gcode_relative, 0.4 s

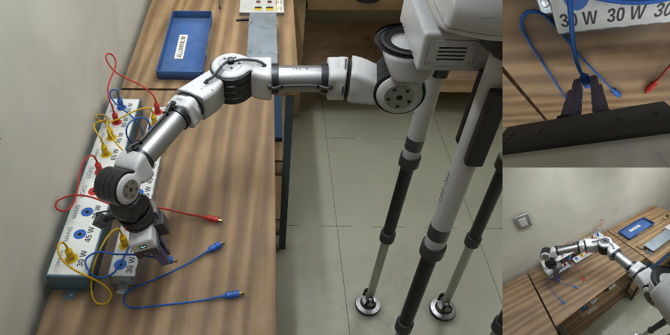R 735 287 889, -27 -3 -96, 15 -99 -1, 14. Base. Camera 516 976 1804, 3 -73 -69, -100 -4 -1

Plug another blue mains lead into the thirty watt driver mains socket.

G91 G1 X-26.5 Y32.8 Z90.9 A6.6 B-12.2 C4.2 S0.5
